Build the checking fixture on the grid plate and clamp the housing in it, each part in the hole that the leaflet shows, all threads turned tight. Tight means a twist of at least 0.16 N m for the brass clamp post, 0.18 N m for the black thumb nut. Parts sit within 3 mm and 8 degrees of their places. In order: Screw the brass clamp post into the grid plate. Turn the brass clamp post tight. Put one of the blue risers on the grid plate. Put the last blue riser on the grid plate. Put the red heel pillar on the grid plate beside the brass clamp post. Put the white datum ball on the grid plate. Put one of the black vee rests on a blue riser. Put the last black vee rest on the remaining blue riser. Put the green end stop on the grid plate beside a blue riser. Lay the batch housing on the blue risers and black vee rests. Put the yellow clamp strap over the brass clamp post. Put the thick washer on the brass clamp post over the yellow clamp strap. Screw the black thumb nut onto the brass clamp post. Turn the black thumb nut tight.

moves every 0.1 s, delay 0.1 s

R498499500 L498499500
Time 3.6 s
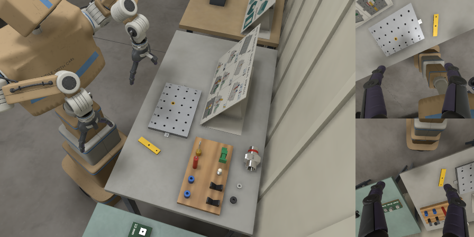C557 R422733377500600500563500578126t500426646i500574647e370651364 L465717449500600500437500422126t500575646i500426647e461638504

B500500502
B501499508
B503498516
B504498524
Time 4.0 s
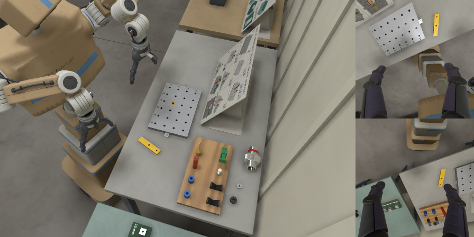C557 R423733378500600500562500579126t500426646i500574647e371651364 L465717450500600500438500421126t500575646i500426647e461638505

B505498533
B506497541
B508496548
B509495554
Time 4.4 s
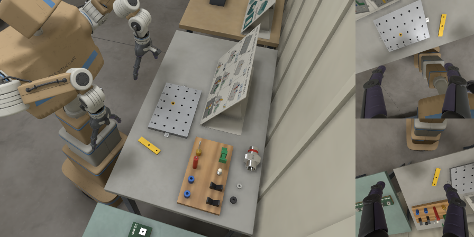C557 R433734382500600500553500585126t500426646i500574647e381651363 L467717458500600500447500415126t500575646i500426647e457639511

B510495560
B511495565
B511494570
B512493576
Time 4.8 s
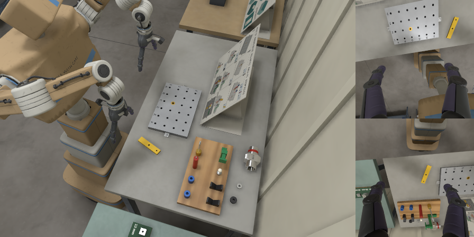C557 R450734393499600500534500594126t500426646i500574647e405651364 L468717475500600500466500406126t500575646i500426647e446639526

B513493580
B513494582
B514494584
B514493584
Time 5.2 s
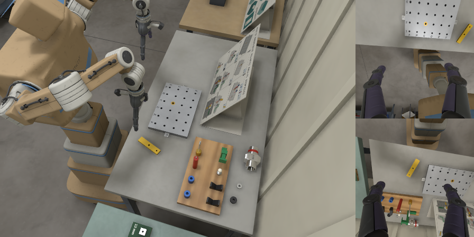C557 R465734408500600500514500599126t500426646i500574647e424651369 L465717492500600500486500401126t500575646i500426647e435639536

B514493584
B513493584
B513494583
B513494581
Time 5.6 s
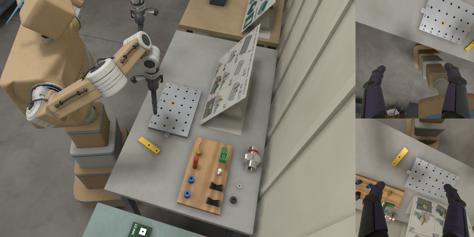C557 R478734429500600500489500599126t500426646i500574647e448651381 L457717510500600500511500401126t500575646i500426647e417639546

B513494578
L499499500 B512494574
B511494570
B510495563
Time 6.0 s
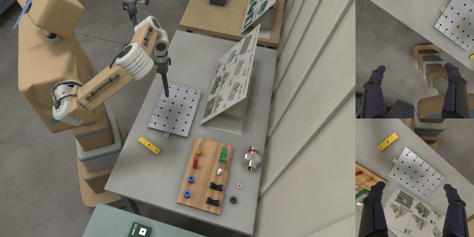C557 R485734451500600500467500594126t500426646i500574647e467651397 L446717525500600500533500406126t500575646i500426647e399639551

L498498498 B510495558
B508495550
B507496543
B506497536
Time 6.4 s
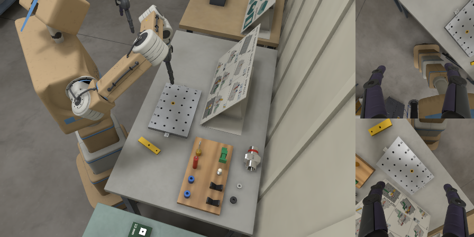C557 R486734467500600500452500588126t500426646i500574647e478651412 L436717534500600500548500412126t500575646i500426647e385638551

B505498529
B503498521
B502499512
hold
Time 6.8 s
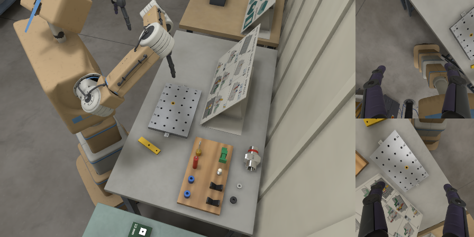C557 R486734475500600500445500584126t500426646i500574647e483651420 L431717537500600500555500416126t500575646i500426647e378638551

hold
hold
R499496499e503503503 L499495499e504501503
R499488499e508504504 L499488499e507500508
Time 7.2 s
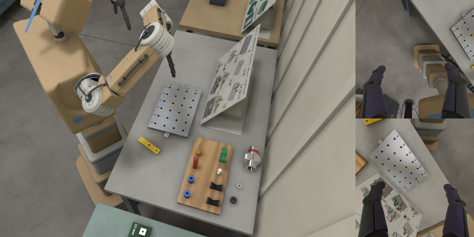C557 R486733475500600500445500583126t500426646i500574647e483651421 L431717538500600500555500416126t500575646i500426647e377638551

R500480498e509500504 L500480498e509496510
R500475498e506492504 L500475498e510492509
R499473498e501483504 L499473498e508487505
R498475498e499479503 L499475499e505483502
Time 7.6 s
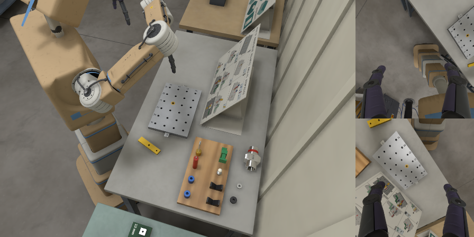C557 R487725475500600500445500584126t500426646i500574647e487650422 L431709537500600500555500417126t500575646i500426647e379637554

R498481498e500481503 L498481499e504482501
R499490499e501489503 L499490498e503488501
hold
hold
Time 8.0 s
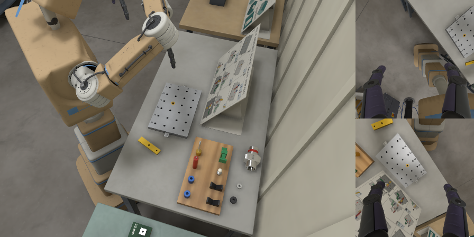C557 R486719475500600500445500584126t500426646i500574647e487642422 L431703537500600500555500416126t500575646i500426647e380630555

hold
hold
R501500493500501500500t500503500i500497500
R504502488500502499500t500512500i500488500e503498492
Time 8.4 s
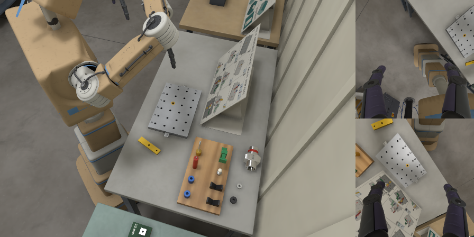C557 R487719475500600500445500584126t500426646i500574647e487643422 L431703538500600500555500416126t500575646i500426647e380630555

R507504482500504499500e504495487
R509504477499505499500t500510499i500489499e505494483
R512506471499507498500t500507500i500490500e506493479
R514509467499509497500t500506500i500489500e505492476
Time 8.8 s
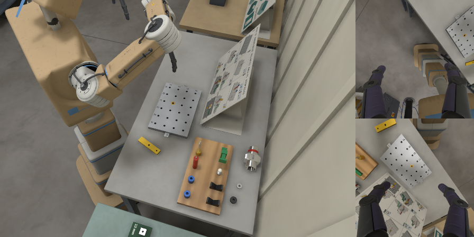C557 R490721467501600499450502587104t500439646i500560647e489641416 L431703538500600500555500416126t500575646i500426647e380630555

R516511463499512496500t500505500i500488500e504491475
R518512461498514496500t500506500i500489500e506497475
R518514460498516496500t500507500i500489500e509504476
R518516461498516495500t500508500i500488500
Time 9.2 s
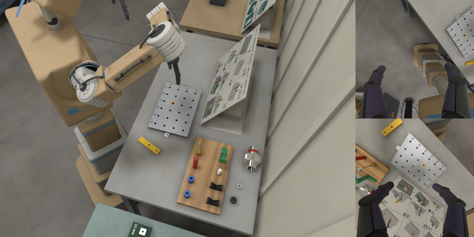C557 R498726452507600496467506594083t500446646i500546647e492638405 L431703537500600500555500416126t500575646i500426647e380630555

R517517462499517494500t500508500i500488500
R516517463499517493500t500508500i500488500
R516518462499518493500t500508500i500495500
R516519462499518493500t500508500i500495500
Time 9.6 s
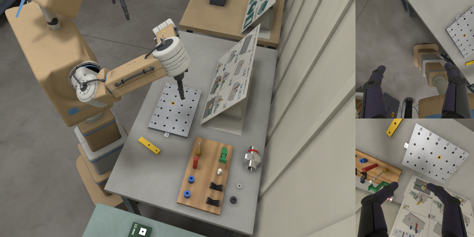C557 R506734436514599492493509599060t500457646i500533647e496642394 L431703537500600500555500416126t500575646i500426647e380630555

R515519462500518493500t500511500
R515519463501517493500t500502500i500495499e505514478
R516519462501517493500t500510498i500482495e503512478
R516519462500516493500t500503499i500496499
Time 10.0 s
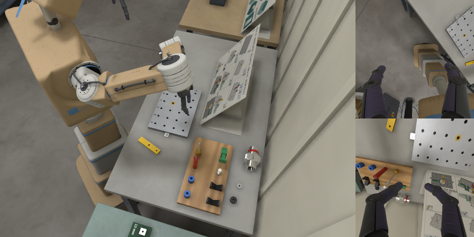C557 R514743420520597488520508598047t500465646i500528646e499648384 L431703537500600500555500416126t500575646i500426647e380630555

R514518464501514493500t500512498i500488497
R513517465501513494500t500501501i500509502
R512516468501511494500
R512514471501509495500
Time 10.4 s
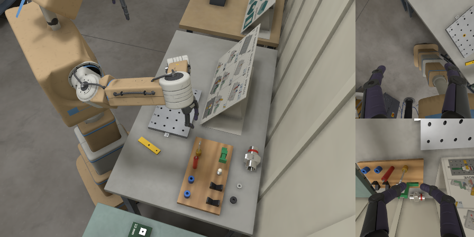C557 R521752405526595485540504592032t500473645i500522645e500655373 L431702537500600500555500416126t500575646i500426647e380630555

R510512475501507496500
R508510478500506497500
R505507484500504498500
R504505488
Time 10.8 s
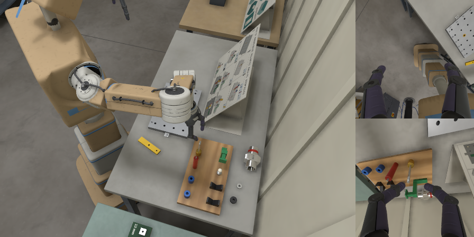C557 R525757394529594483549501587041t500471646i500529646e499660364 L431702537500600500555500416126t500575646i500426647e380630555

R503503490500501499500
R502502492e499509493
R501501495
hold
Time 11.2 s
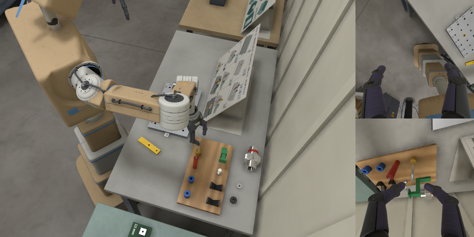C557 R527759390529594483550500586041t500471646i500529646e498664359 L431702537500600500555500416126t500575646i500426647e380630555

hold
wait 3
R497497501
R497496502
hold
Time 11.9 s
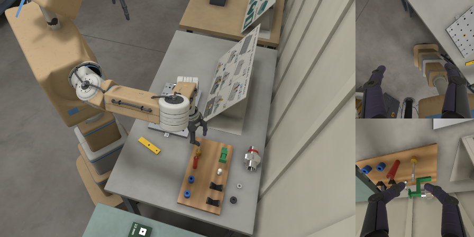C557 R527759390529594483550500586041t500471646i500529646e498664359 L431703537500600500555500416126t500575646i500426647e380630555

hold
hold
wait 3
R497502497500501500500
R496506495500502499500
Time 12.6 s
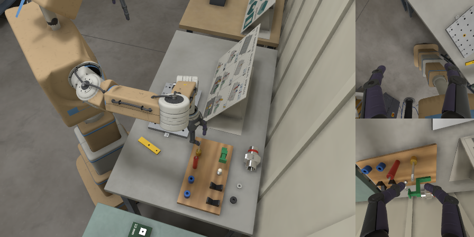C557 R527759391529594483550500586041t500471646i500529646e498664360 L431702537500600500555500416126t500575646i500426647e380630555

R497512496
R498517499e503515502
R499523500e503522501
R498528500e503525502
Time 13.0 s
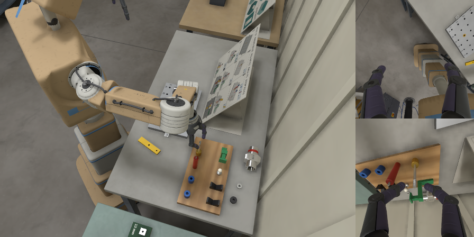C557 R527766389530594482552500586041t500471646i500529646e498668359 L431703537500600500555500416126t500575646i500426647e380630555

R498530500e503524504
R498532501e502526504
R498530501e501525503
R498528500t500506500i500495500
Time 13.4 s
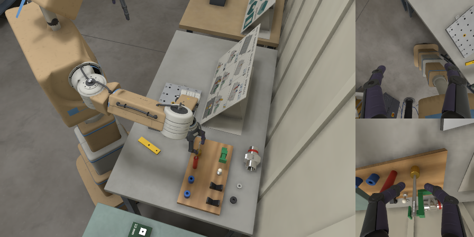C557 R527779389529594482552500585041t500471646i500529646e499679361 L431702537500600500555500416126t500575646i500426647e380630555

R498525500t500512500i500489500
R498517501i500489500
R498508500t500503499i500496499
Rt500509496i500486495
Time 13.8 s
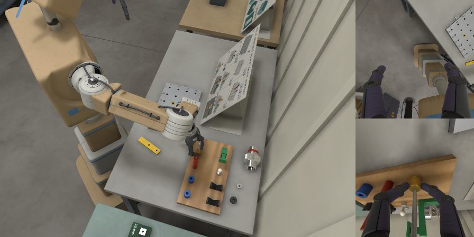C557 R526789389530594482552500585023t500481646i500520646e500685363 L431702537500600500555500416126t500575646i500426647e380630555

Rt500517492i500476489
Rt500522490i500469485
Rt500523489i500468483
Rt500524489i500467483
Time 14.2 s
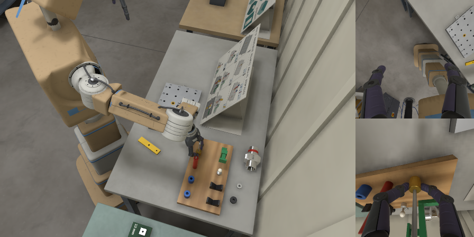C557 R526790389530594482552500586019t500482645i500518645e499686363 L431702537500600500555500416126t500575646i500426647e380630555

R499497500t500523489
R499491501i500468484
R498485502
R495482509500498501500
R490482519500495501500t500522490
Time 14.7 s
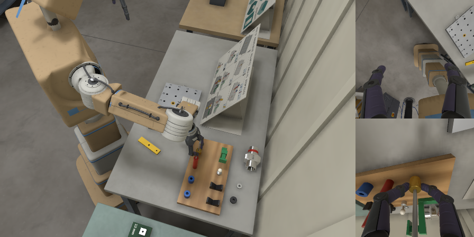C557 R526787389530594482552500586019t500483645i500518645e499685362 L431702537500600500555500416126t500575646i500426647e380630555

R485481533500488503500
R480479543500480504500e509489523
R477479551501472505500e508488526
R475480555501466505500e508488527
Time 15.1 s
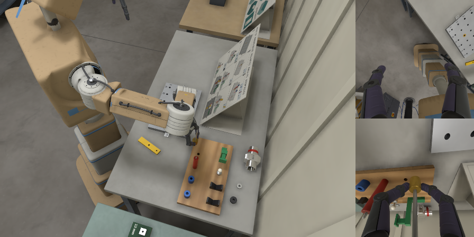C557 R521780402529595488536501593019t500483645i500518645e502681367 L431703537500600500555500416126t500575646i500426647e380630555

R475483555501463504500
R477486552502463503500
R477490551503462502500
R478493552503462500500
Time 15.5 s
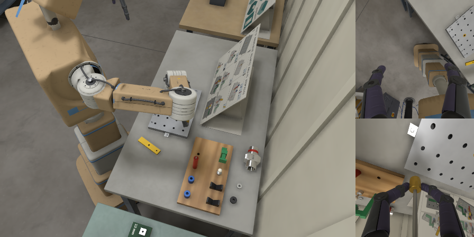C557 R511773425525597504486500599019t500483645i500518645e504677378 L431703537500600500555500416126t500575646i500426647e381630555

R478497553503462497500
R477501555504463496500e501505531
R477507553504468496500e500509532
R481512545504474496500e496513530
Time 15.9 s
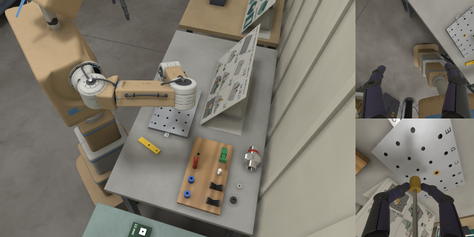C557 R502773448521596521435498576019t500483645i500518645e505679390 L431703537500600500555500416126t500575646i500426647e380630555

R485518535503480496500e496517524
R490521524503486497500e496518516
R494518512502493498500
R497513504
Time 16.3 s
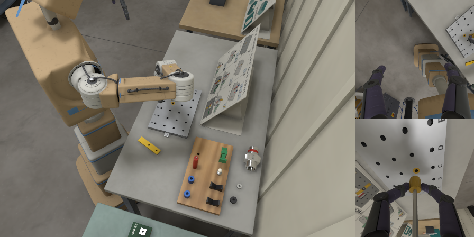C557 R495780464518594530415499553019t500483645i500518645e503685401 L431703537500600500555500416126t500575646i500426647e380630555

R499507499
hold
Rt500521491i500469485
hold
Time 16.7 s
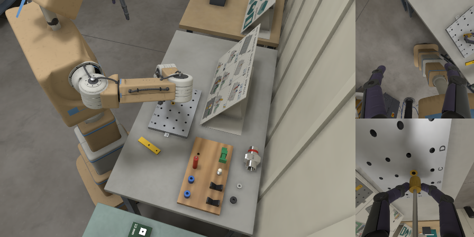C557 R495784465518593531414499551019t500483645i500518645e503688402 L431703537500600500555500416126t500575646i500426647e380630555

hold
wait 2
R499499498
Rt500520491i500470485
hold
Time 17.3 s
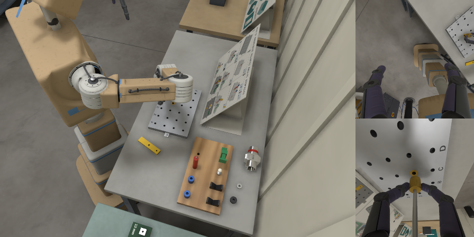C557 R495785465518593531414499551019t500483645i500518645e503688402 L431703537500600500555500416126t500575646i500426647e380630555

hold
Rt500519491i500471486
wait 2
R501500499500499501500
R502503498499499502500
R501504498499500502500
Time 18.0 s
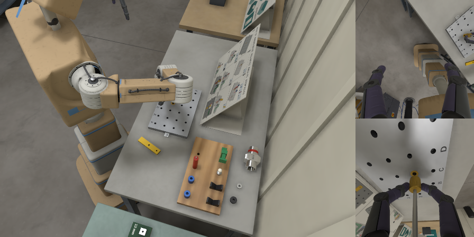C557 R495785465517593531414499550019t500483645i500518645e503688401 L431703537500600500555500416126t500575646i500426647e380630555

R499504499
R499502499
hold
R499500499
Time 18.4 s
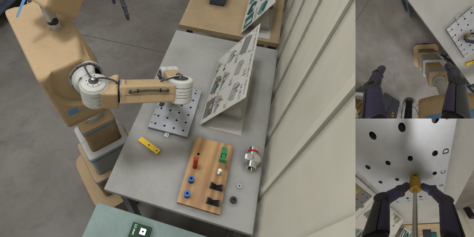C557 R495787465516594531414498551019t500483645i500518645e502690401 L431703537500600500555500416126t500575646i500426647e380630555

R499501500
R499502500
R499502499
R499501499
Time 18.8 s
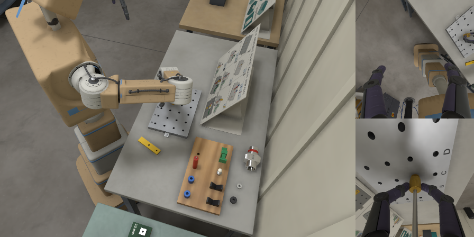C557 R495789465515594530414498550019t500483645i500519645e502690401 L431703537500600500555500416126t500575646i500426647e380630555

R499500499500502500500i500470485
R499500500500514500500
R498500500500526500500
R498500500500531500500
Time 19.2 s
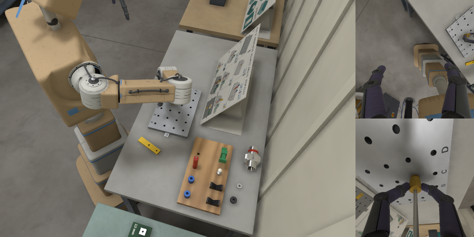C557 R495789465519594528421498562019t500483645i500519645e502691403 L431703537500600500555500416126t500575646i500426647e380630555

R498500500500532500500t500520491i500469484e491508525
R498500501500533500500
R498500501500533500500
R498500501500533500500e486507529
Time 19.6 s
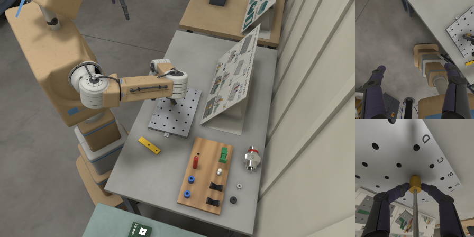C557 R495789465530594516458498591019t500483645i500518645e498695412 L431703537500600500555500416126t500575646i500426647e380630555

R498500501500531500500e486500530
R498500500500520499500
hold
R499500499500502500500
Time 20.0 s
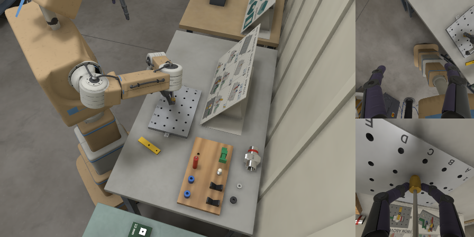C557 R495789465534594505491498600019t500483645i500518645e494696422 L431703538500600500555500416126t500575646i500426647e381630555

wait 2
Rt500516494i500476490
Rt500505498i500491497
Rt500499500i500501500
Rt500497500i500503500
Rt500496500i500505500
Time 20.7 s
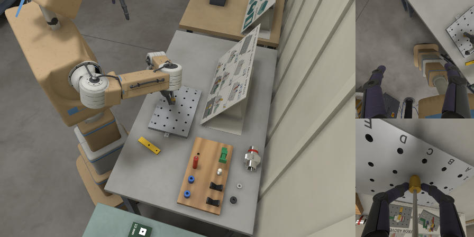C557 R495789465534594504492498600022t500481645i500520645e493696422 L431703537500600500555500416126t500575646i500426647e380630555

Rt500493500i500507500
Rt500493501i500505501
hold
hold
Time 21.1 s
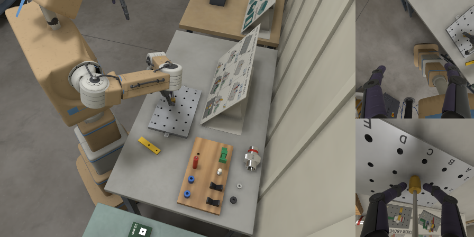C557 R495789465534594504492498600036t500473646i500526646e493696422 L431703537500600500555500416126t500575646i500426647e380630555

hold
R499498499500497500500
R500494499500480500500
R501489497500462501500e517482473
R501486496498453504500
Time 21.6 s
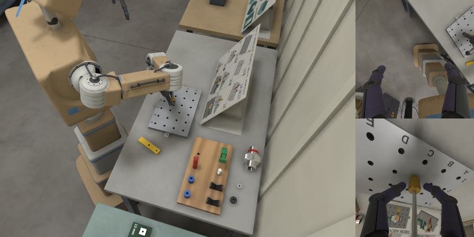C557 R495789465533594508481498598038t500472646i500527646e495695420 L431703538500600500555500416126t500575646i500426647e380630555

R501486497496452506500
R501486499494451507500i500501500
R501487500492452506500t500506500i500495500
R501491501491452505500t500502500i500498500e500481506
